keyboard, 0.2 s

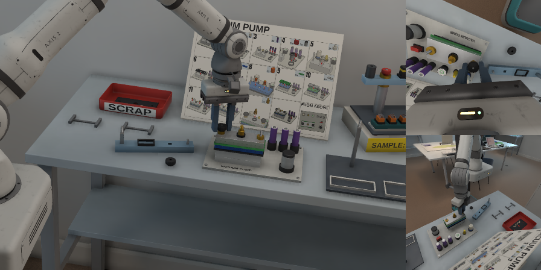R 103 762 1516, 1 100 0, -96 1 -27, 26. Base. Camera 863, 3 46 89, 100 -7 0

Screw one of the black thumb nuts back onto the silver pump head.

> s1 e24 x10
